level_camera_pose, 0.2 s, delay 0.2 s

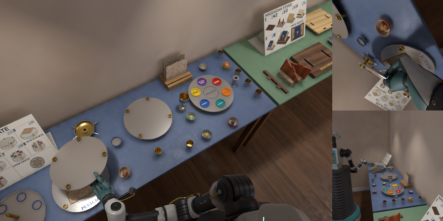R -305 1116 333, -64 -19 74, -7 98 19, 0, tips 14 39 124, 19 53 124, 1 54 125, -13 52 122, -27 58 109. Base. Camera 1268, 2 85 53, 100 -2 0
R424779333436481574493598519000t500500500i500500500m500500500r500500500l500500500 B500500500

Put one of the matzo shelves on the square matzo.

R417780319448481583501597523000t505536480i500482491m504484491r501496499
